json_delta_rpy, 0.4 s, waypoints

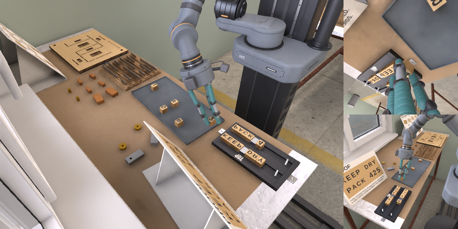R 447 80 878, -4 46 -89, -8 -89 -46, 31. Base. Camera 948 442 1474, -48 -55 -69, -74 68 -3

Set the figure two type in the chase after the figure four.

{"arm": {"position": {"x": -28.7, "y": 92.2, "z": 0.5}, "rotation": {"roll": 0.5, "pitch": 2.0, "yaw": 1.3}, "grip": 0.20}, "base": {"forward": 0.0, "left": 0.1, "turn_left": 0.0}}
